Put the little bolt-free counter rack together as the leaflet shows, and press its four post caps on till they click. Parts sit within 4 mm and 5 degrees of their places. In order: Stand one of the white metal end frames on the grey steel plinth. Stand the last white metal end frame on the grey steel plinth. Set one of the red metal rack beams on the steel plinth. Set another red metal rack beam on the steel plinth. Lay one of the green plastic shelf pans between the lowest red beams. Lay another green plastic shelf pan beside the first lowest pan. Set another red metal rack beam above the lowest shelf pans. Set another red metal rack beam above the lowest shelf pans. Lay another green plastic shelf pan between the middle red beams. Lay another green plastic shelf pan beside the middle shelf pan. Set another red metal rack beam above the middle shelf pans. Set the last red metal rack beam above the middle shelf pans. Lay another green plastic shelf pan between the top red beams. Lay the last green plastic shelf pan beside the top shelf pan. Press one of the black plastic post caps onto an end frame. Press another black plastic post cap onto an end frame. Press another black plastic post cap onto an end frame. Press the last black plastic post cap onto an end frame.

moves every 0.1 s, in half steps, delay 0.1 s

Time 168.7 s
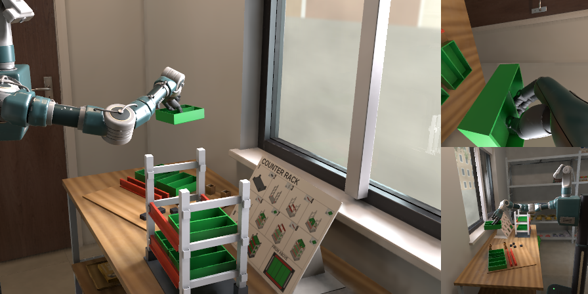C517 R461611709547574547430500571000t515540624i524554625m506555625r490543556l478542551e424598601

R514392430500506502500e513446458
R521416405500506500500
R524446385500506500500
R526472373500506500500
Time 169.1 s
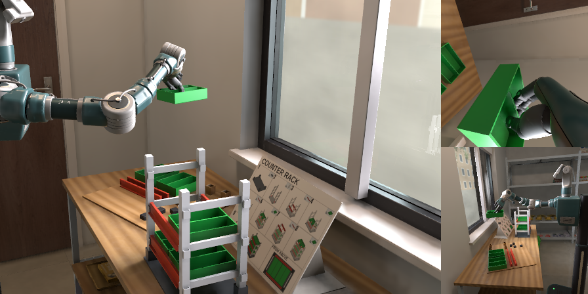C517 R465591693549575545433500574000t515540624i524554625m506555625r490543556l478542551e427587592

R527490369500506502500
R529498369500506502500e487510404
R529500371500506502500
R529502369500506500500
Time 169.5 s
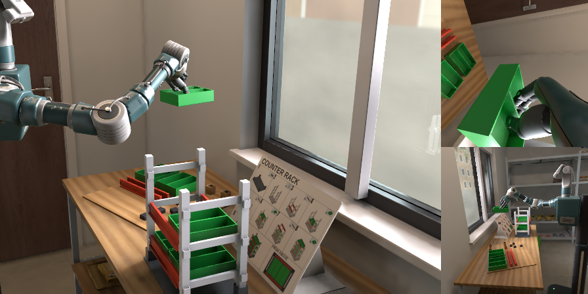C517 R473588662550575543437498577000t515540624i524554625m506555625r490543556l478542551e425589567

R527500369500506500500
R527500371500506500500
R527500371500506502500e470502431
R527500371498508502500e470498437
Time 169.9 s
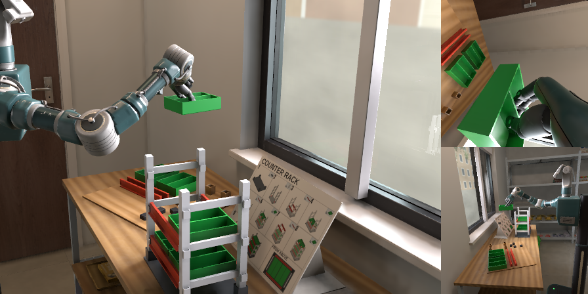C517 R479589638552575542440498580000t515540624i524554625m506555625r490543556l478542551e421591554

R529498369498508502500e470494443
R527500371500506500500e472494449
R529498369500506500500e473492457
R527498369500506500500e479488465
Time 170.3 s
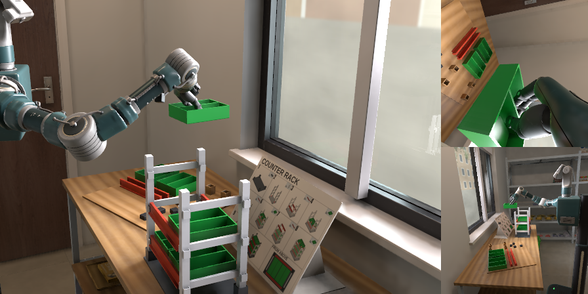C517 R485589610553575539444497582000t515540624i524554625m506555625r490543556l478542551e415591541

R525502371500506502500e481486471
R523510371498508502500e483486475
R514526376498508500500e481494473
R500550384500508500500e471510465
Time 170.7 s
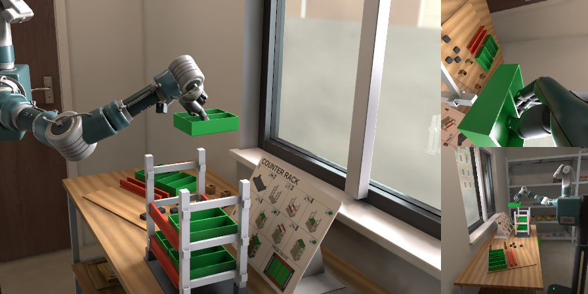C517 R492590582554576537448496585000t515540624i524554625m506555625r490543556l478542551e410588534

R483578403500506500500e454526454
R466600429498506500500e440540448
R453614458498506500500e432548448
R447618480e428542451
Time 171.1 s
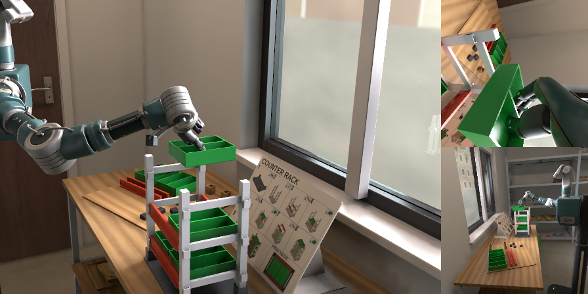C517 R488608563556576534451496587000t515540624i524554625m506555625r490543556l478542551e401593525

R452608494500502502500e439526462
R462586503498502504500e461516477
R476564509498502506500
R484546513498500508500t500514495r500500499
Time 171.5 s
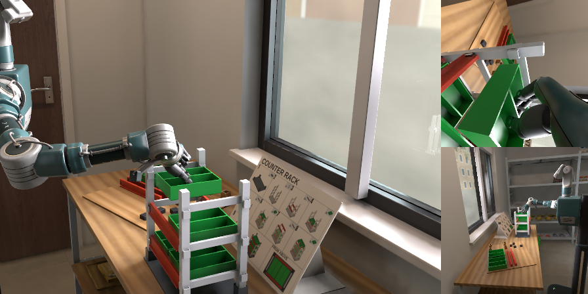C517 R479631562555577532454496588000t515540624i524554625m506555625r490543556l478542551e387600516

R492530512498500506500
R494512508
hold
hold
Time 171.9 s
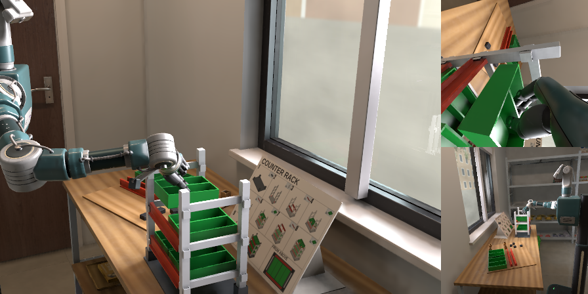C517 R478635563553579532454496588000t515540624i524554625m506555625r490543556l478542551e387601516

hold
hold
R496502506500502502500
R492506512500504504500
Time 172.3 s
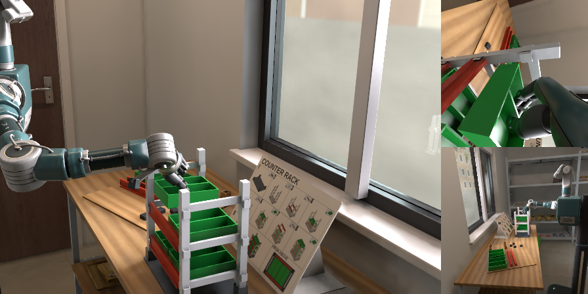C517 R478635563552579531454495589000t515540624i524554625m506555625r490543556l478542551e387601516

R492512510
R496514504
R498518502
R498520502
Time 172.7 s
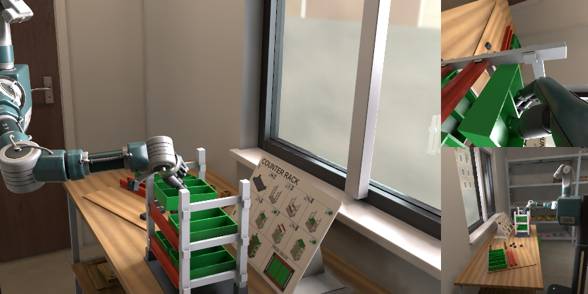C517 R477638564552580531455495589000t515540624i524554625m506555625r490543556l478542551e386602516

R496520502
R498516502
R502508500
R506504496
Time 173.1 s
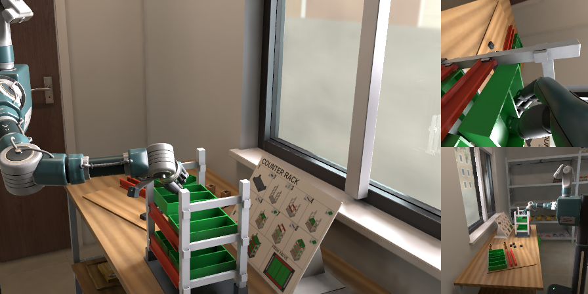C517 R477642564552580531455495589000t515540624i524554625m506555625r490543556l478542551e386603516

R502506496502500496500
R496512498504500490500
R492518500502500490500
R492520504
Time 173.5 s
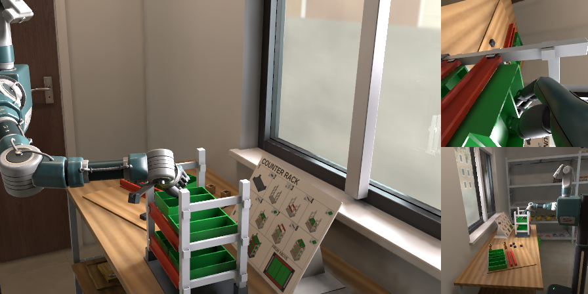C517 R478645563555577532455495589000t515540624i524554625m506555625r490543556l478542551e385605516

R494520506500500498500
R496518506502500498500
R496510504
hold
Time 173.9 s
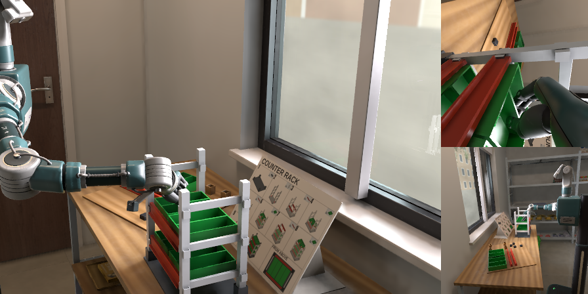C517 R477649564556576533455495589000t515540624i524554625m506555625r490543556l478542551e384606516

hold
R496502502t500507498i499496499m500497499
Rt501500500i501500500m500499500
Rt500499500i500501500m500501500
R498498502t500499500i500502500m500502500
R498480502t500498500i500502500m500503500
R500454502t500501500i500499500m500499500
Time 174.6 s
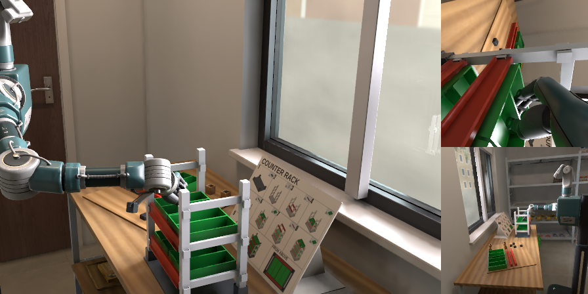C517 R477649564556576533455495589004t514538625i524556626m506557625r490543556l478542551e384606516

R500426500t500495500i500505500m500504500r500500501l500500501e502470492
R500408500500502500500t501493500i500507500m500506500r500499504l500499504
R498390502500504502500l501497504
R498380506500508504500r500498506l500499504
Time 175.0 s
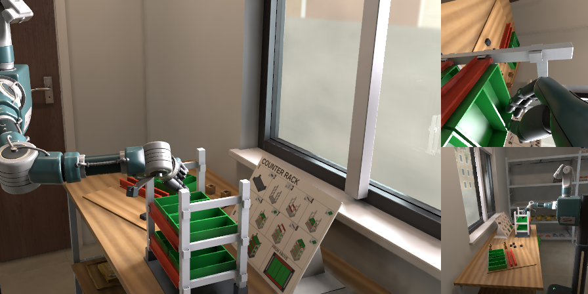C517 R478636564556576533455495589011t514534625i524560625m506560625r490542557l478541552e385601514

R493374516500514506500r500500504
R487380532502518508500r500501503l500500502
R478406557502520510500r500500502
R471444581502524512500r500500502l501500502
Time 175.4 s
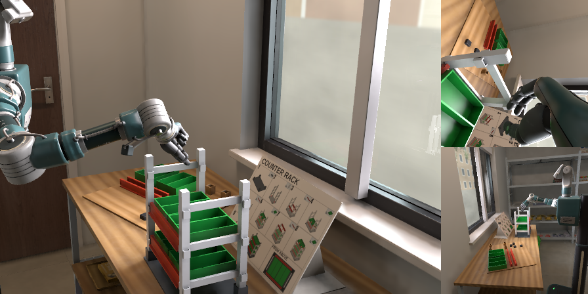C517 R477611567556578527464493593018t515531624i524563626m506563625r490542563l478540556e386595514

R464492603500526514500e498494498
R460528615502528512500r500499501l500500502e496500498
R460552617502526512500r500499501e504510504
R460562615502524512500
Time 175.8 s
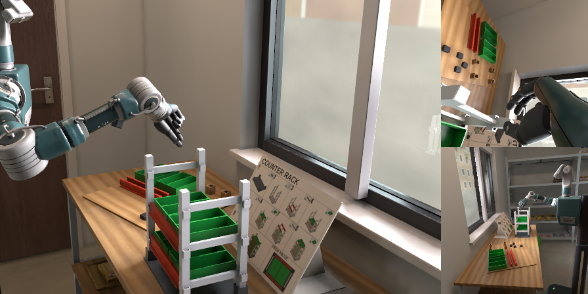C517 R470607586553583517483491598018t515531624i524563626m506563625r490541565l479540558e387593514

R460564613502522512500
R460566613502522512500
R460566613502524510500
R460564613502524510500
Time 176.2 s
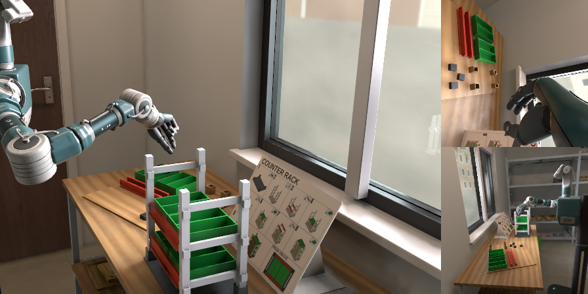C517 R462621609548588509500490599018t515531624i524563626m506563625r490540566l478539559e392598519

R458564613502524512500
R460564611502524512500
R462564611502524510500
R462564611502524510500
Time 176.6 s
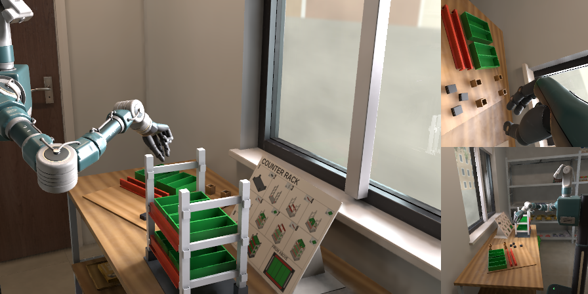C517 R454634631541591502518490598018t515531624i524563626m506563625r490540566l478539559e402610533

R460564611502524510500
R460564611500524510500
R460564611500524512500
R462564611502524512500
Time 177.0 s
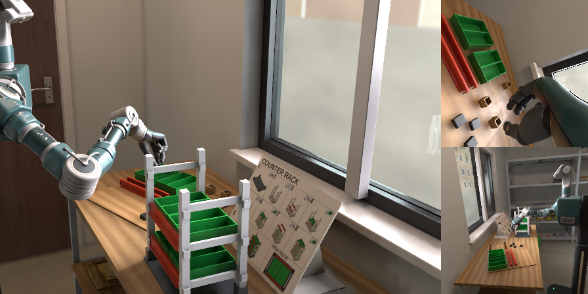C517 R445648654534594496535492593018t515531625i524563626m506563625r490540566l478539559e409624555

R462564609502524510500
R462564609500522510500
R460564611500522510500e482534617
R462564609500522510500e476526615
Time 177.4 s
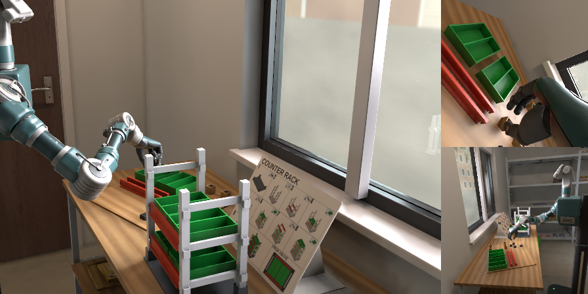C517 R437661677524597491551495586018t515531625i524563626m506563625r490540566l478539559e408635579

R464562603502522510500e468522609
R467556593502520508500e467514599
R473542571502516506500e481498573
R482528545502510504500e498486546
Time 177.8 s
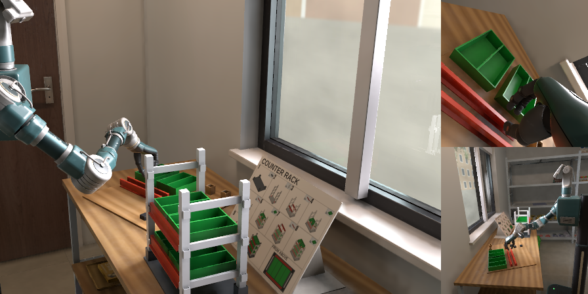C517 R430674698515598488564499577018t515531624i524563626m506563625r490540566l478539559e401639602

R495512520e507486520
R498504506
R498498500500500500500
hold
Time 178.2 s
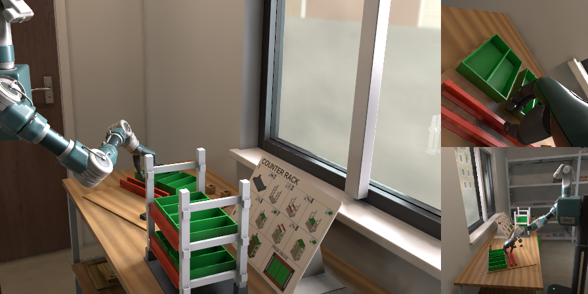C517 R427678704513598488568500573018t515531624i524563626m506563625r490540566l478539559e401637609

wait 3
R498500498
hold
R498502498
hold
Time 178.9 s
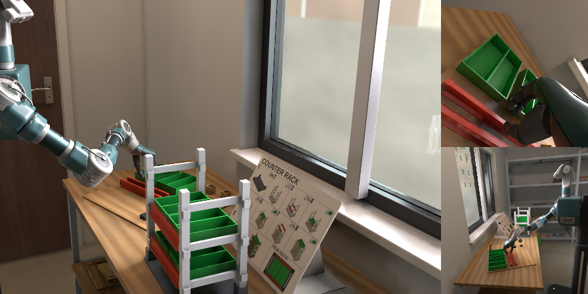C517 R427678704513598488568500573018t515531624i524563626m506563625r490540566l478539559e401637608

hold
hold
R500512500e508492498
R500526500e514486496
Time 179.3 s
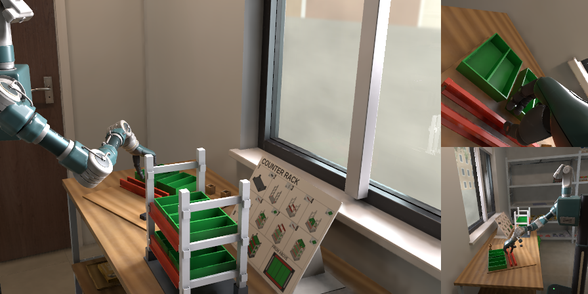C517 R427678704513598488568500573018t515531625i524563626m506563625r490540566l478539559e401637608

R500536500e516484497
R498538500e514486498
R498534500e508490500
R498528500e504494502
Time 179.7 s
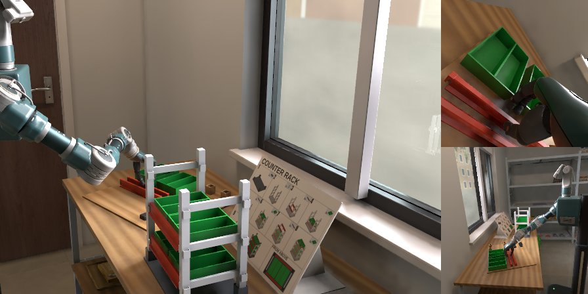C517 R427687704513598488568501573018t515531624i524563626m506563625r490540566l478539559e405634608

R498516500e502496502
hold
hold
Rt500503500i500496500m500498500
Rt500505500i500494500m500496500
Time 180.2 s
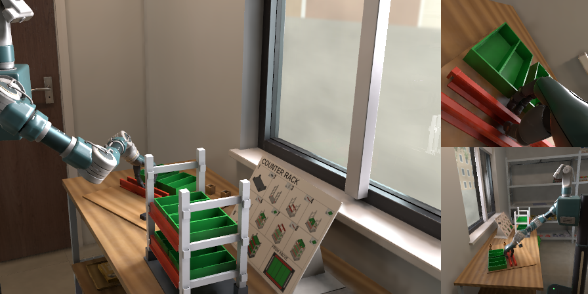C517 R427689704513598488568500573018t515531624i524563626m506563625r490540566l478539559e405633608

Rt500505500i500494500m500496500
Rt500505500i500494500m500495500
Rt500505500m500495500
Rt500500499i499499499m500495500
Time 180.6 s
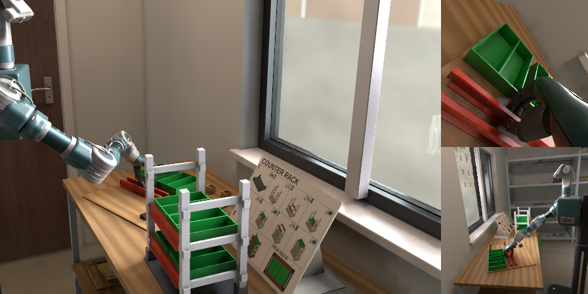C517 R427689704513598488568500573008t515535625i524557626m506558625r490540566l478539559e405633608

Rt500505498i499496498m500499499
Rt501511496i498493498m500497498r500500499l501500499
Rt502518494i498491497m500495497r500500497l501500497
Rt502518494i498491497m500494497
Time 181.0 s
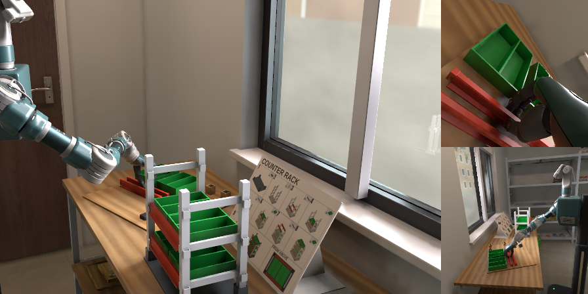C517 R427689704513598488568500573007t515535624i524556626m506557625r490540565l478539559e405633608

R498496500r500500497
R498474502r500500497l501501498e520476501
R498450502l501501498e532460501
R500438500r500500497l500500498e528462499
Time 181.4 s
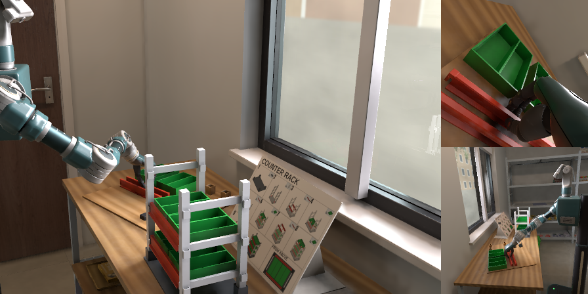C517 R427687704512598488568500573005t515536624i524556626m507557625r490540562l479540556e406632608

R498442500l500500498e518476499
R498462500r500501497l500500498e510486500
hold
Rl500501498
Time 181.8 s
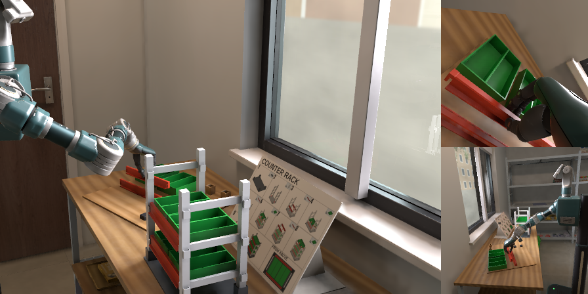C517 R427676704513598488568500573005t515536624i524556626m507557625r490541558l479540553e411626608

Rm499493497r499501498
R498496498
R505482484500502500500
R513464466
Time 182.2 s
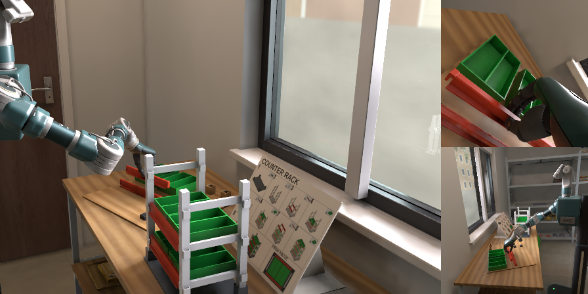C517 R427676703512598488568501573005t515536624i524556626m506557625r490542556l478541551e411626608

R522438441500504498500
R529418421500506500500
R533406409500508500500e535460421
R535402407500508500500e533452419
